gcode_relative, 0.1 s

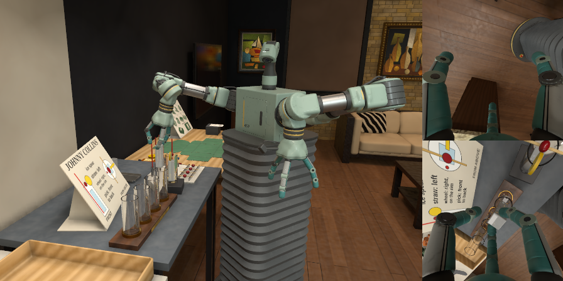R 492 -166 279, 19 -19 -96, -68 68 -26, 35, tips 0 -31 147, 20 10 149, -20 10 150. L 320 439 272, 0 0 -100, 0 -100 0, 142, tips 0 82 147, 71 -41 147, -71 -41 147. Base. Camera 1048 1115 670, -52 -81 -26, -84 54 1

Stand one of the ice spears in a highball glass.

T1 G91 G1 X-0.6 Y0.1 Z-15.1 A0.0 B0.0 C0.0 S19.8
